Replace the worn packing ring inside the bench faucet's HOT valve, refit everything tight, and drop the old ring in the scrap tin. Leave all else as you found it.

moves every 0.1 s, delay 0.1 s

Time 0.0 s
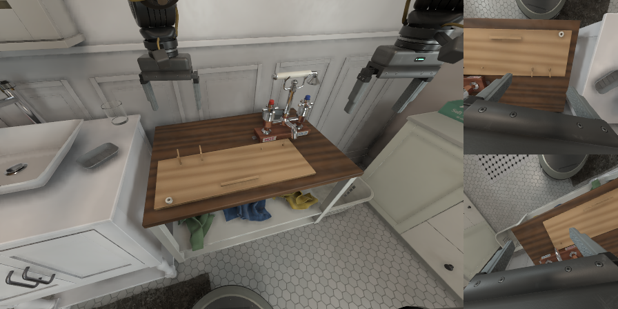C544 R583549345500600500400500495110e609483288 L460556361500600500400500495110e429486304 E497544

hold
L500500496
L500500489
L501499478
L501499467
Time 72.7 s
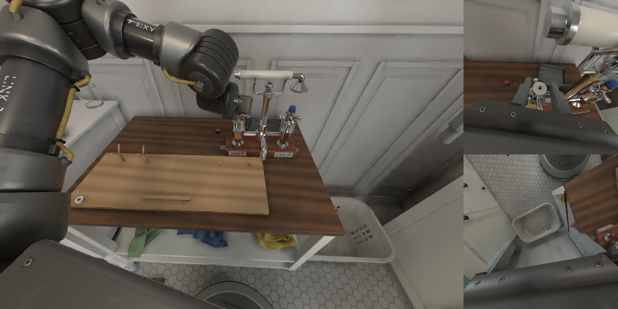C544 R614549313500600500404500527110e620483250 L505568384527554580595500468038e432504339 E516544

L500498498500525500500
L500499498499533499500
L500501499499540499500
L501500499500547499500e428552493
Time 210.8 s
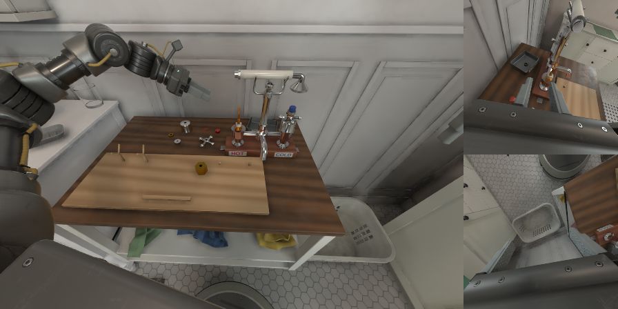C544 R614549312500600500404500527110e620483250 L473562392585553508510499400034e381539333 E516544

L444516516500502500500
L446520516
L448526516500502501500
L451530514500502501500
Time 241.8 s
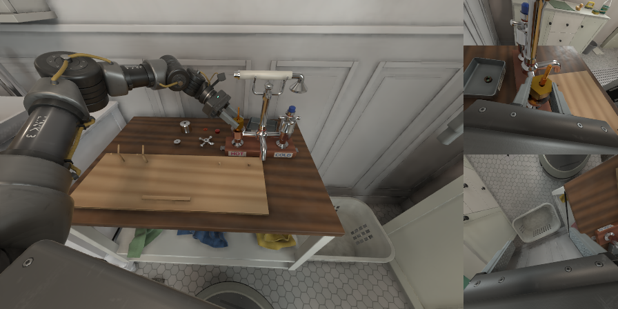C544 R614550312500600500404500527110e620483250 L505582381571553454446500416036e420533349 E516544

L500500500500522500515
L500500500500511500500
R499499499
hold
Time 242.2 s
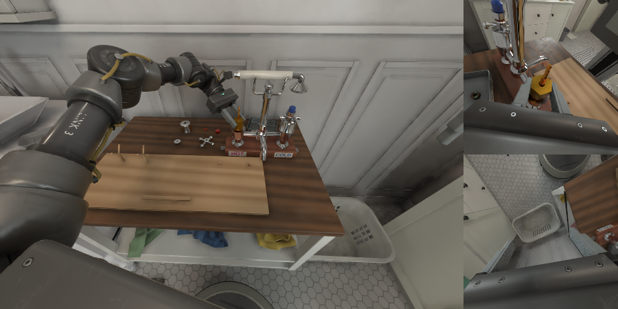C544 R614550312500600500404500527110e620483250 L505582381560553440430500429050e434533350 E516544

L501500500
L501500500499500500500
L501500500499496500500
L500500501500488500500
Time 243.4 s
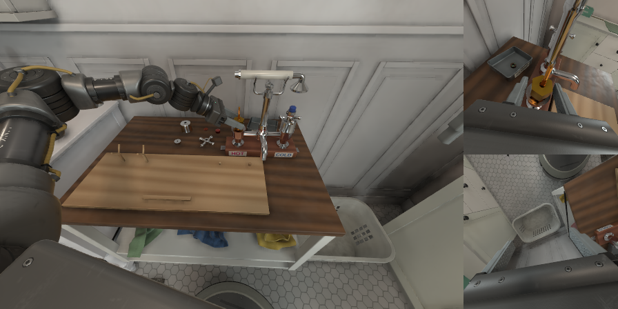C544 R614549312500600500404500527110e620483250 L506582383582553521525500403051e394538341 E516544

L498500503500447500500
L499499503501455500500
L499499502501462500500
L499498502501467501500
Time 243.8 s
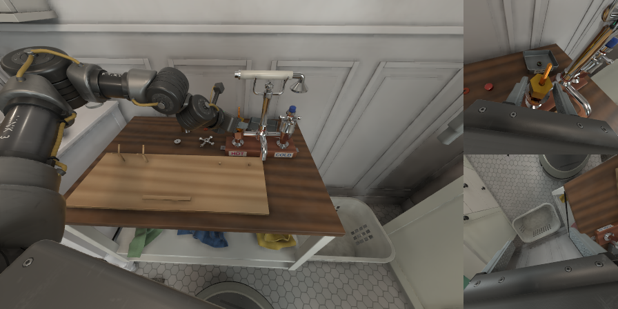C544 R614549312500600500404500527110e620483250 L505583384550553568581499442051e411527345 E516544

L498498502501471501500e589452497
L498498502501477501470e576457490
L498498502501486501500
hold
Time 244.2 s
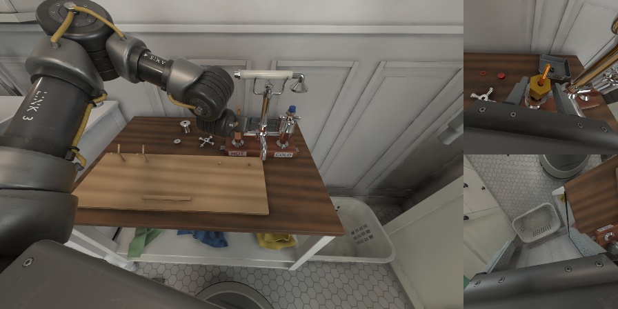C544 R614549312500600500404500527110e620483250 L505582384528553580594499467051e433515344 E516544

hold
hold
hold
L501501500500503501500
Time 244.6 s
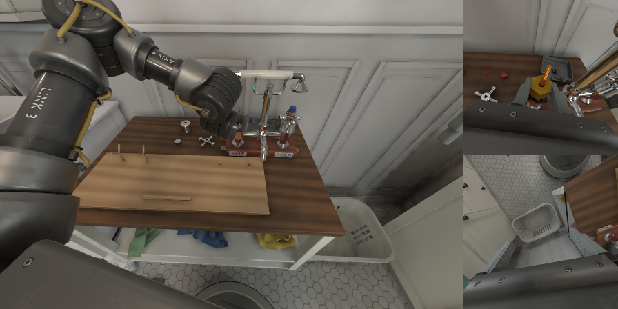C544 R614549312500600500404500527110e620483250 L505582384526552581595500469036e438512343 E516544

L501501500499511501500
L502502500499520501500
L502502499499527501500
L502502499499531500500
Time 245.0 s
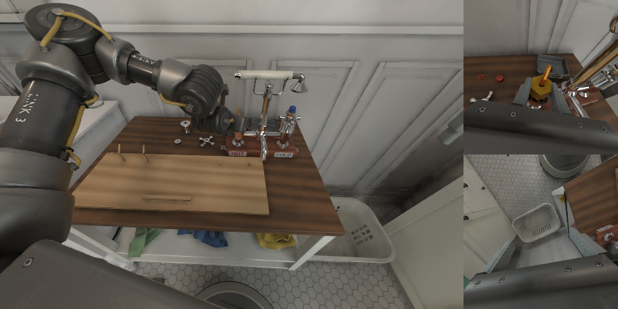C544 R614549313500600500404500527110e620483250 L505582384539553576589500454036e427516345 E516544

L502503499499536500500e426543490
L502503499498542501500
L503502498499548501500
L502502498499550500500
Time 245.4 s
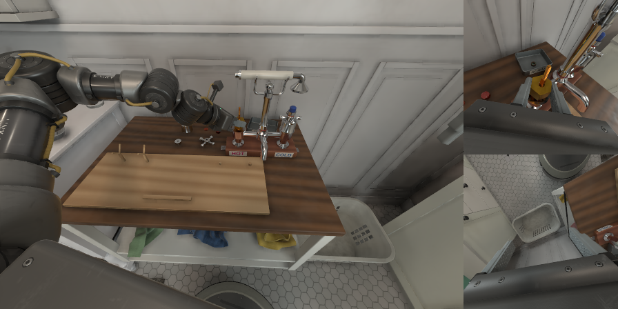C544 R614549313500600501404500527110e621483250 L506582384571553547555501417036e399532342 E516544

L502502498499551500500
L502502498499552500500
L501503498499552501500
L501503498499550500500
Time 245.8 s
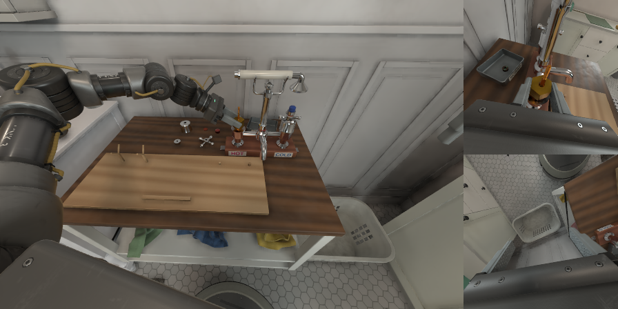C544 R614549312500600500404500527110e620483250 L506582382583553483480500402036e402537344 E516544

L500503498499545500500
R499500501 L500502499500536500500
L500502499500527500500
L500502500500515500500
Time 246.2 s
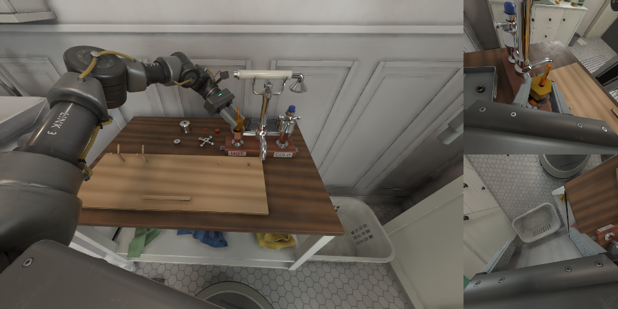C544 R613549313500600500404500527110e619483250 L505582381566553447437500422036e424532349 E516544

R499499500 L500502500500506500500
R500499499
L500502501
hold
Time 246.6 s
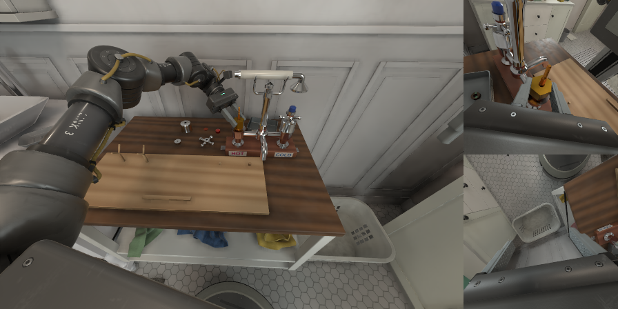C544 R614549313500600500404500527110e620483250 L506582381561553441430500429036e434533350 E516544

hold
L500500500
hold
hold
hold
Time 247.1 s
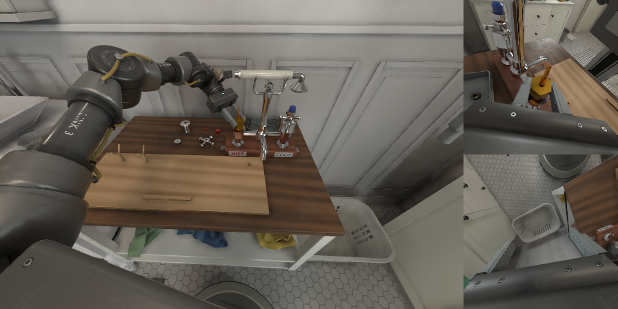C544 R614549312500600500404500527110e620483250 L505582381561553441430500429036e434532350 E516544

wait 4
L500500500500500500515
hold
hold
hold
L500500500500498500500
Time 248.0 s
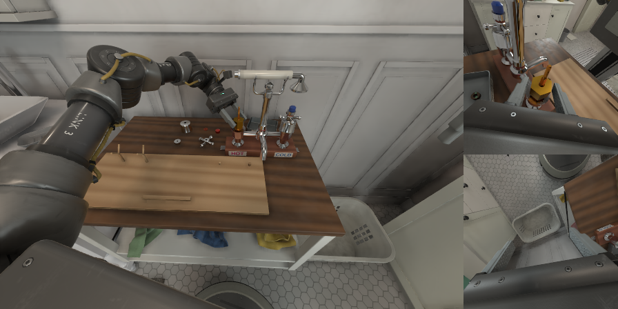C544 R614549312500600500404500527110e620483250 L505582381561553441430500429051e434533350 E516544

L501501500500491500500
L501502501500481500500
L501502502500468500500
L500500503500458500500
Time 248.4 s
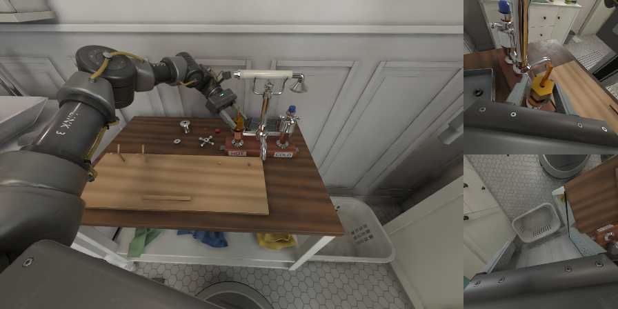C544 R614549312500600500404500527110e620483250 L506582381567553448438500421051e427533350 E516544

L499498503500452500500
L499497503500448500500
L500498503500447500500e454508481
L500498503501447500500
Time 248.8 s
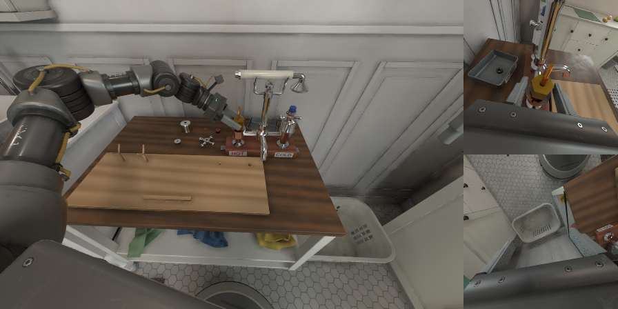C544 R614549312500600500404500527110e620483250 L507583382584554494493500400051e399540343 E516544

L499499503500447500500
L498500504500446500500
L498500503501452500500
R501501500 L499499503502460500500
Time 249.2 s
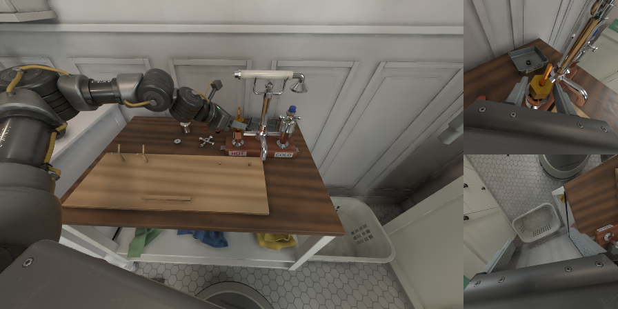C544 R614549312500600500404500527110e620483250 L506583383563554556567499425051e403534344 E516544

L499498502501466501500
L499498502501470501500e585455503
L498498502501474501470e581454493
L498498502501483501500
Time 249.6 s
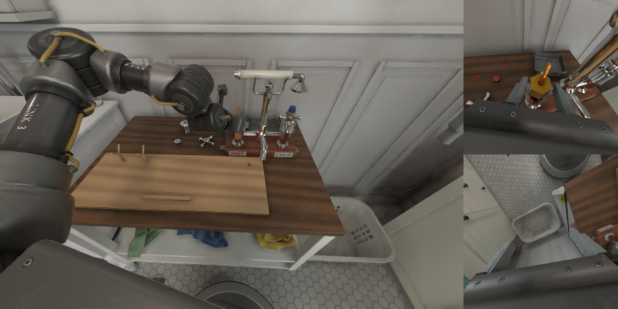C544 R614549312500600500404500527110e620483250 L505582384535553577591499460051e431518345 E516544

hold
hold
hold
hold
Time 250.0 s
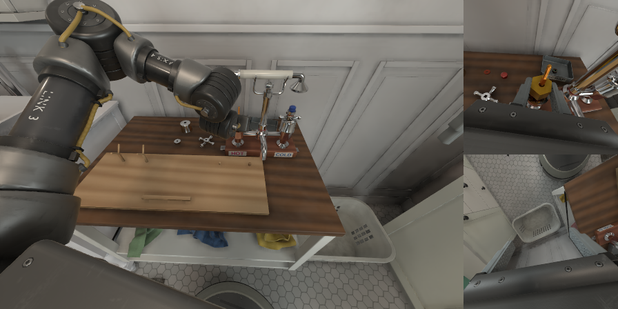C544 R614549312500600500404500527110e620483250 L505582384526553581595500469036e437514344 E516544

L500500500500501500500
L501501500500508500500e477503501
L502501500499517500500
L502502499499526500500
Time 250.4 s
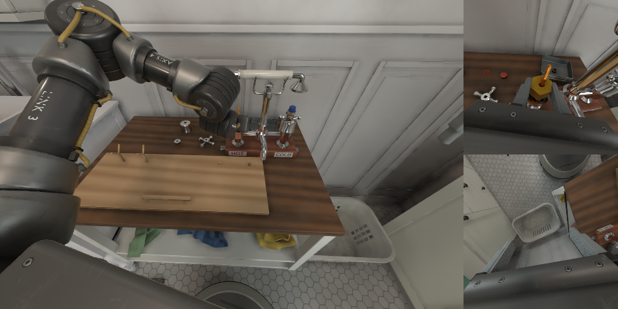C544 R614549312500600500404500527110e620483250 L505582384531553579593500464036e428516345 E516544

L502502499499530500500e418539497
L502502499499534500500
L503502499499539501500
L503502498499545500500
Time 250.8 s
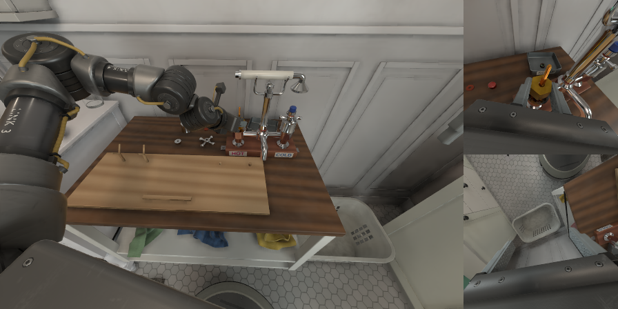C544 R614549312500600500404500527110e621483250 L506582384556553564575500434036e406528344 E516544

L503502498500550500500
L502502498500552500500e498511501
L502502498500552500500
L501503498500552500500
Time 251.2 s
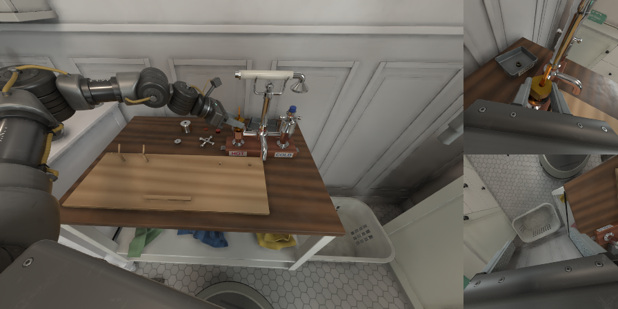C544 R614549312500600500404500527110e620483250 L506582382584553510512500401036e396537341 E516544

L501503498500551500500
R499500501 L500503498500549500500
L500502499500540500500
L500502499500531500515
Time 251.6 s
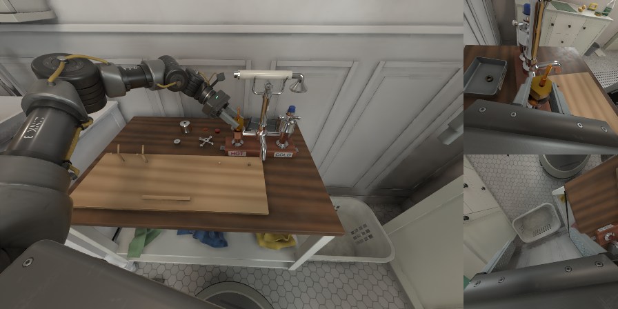C544 R614549313500600500404500527110e620483250 L505582381575553461454500411036e415534348 E516544

L500502500500518500500
hold
R500499499 L501500500
L501499499500500500500
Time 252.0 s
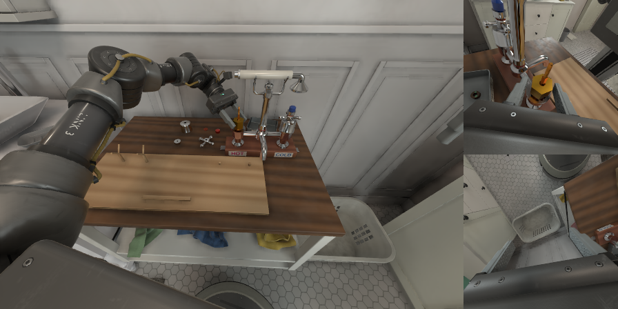C544 R614550313500600500404500527110e620483250 L505583381560553441430500429051e434533350 E516544

L501499500500494500500
L501500501500485500500
L500500502500472500500
L500500502500462500500
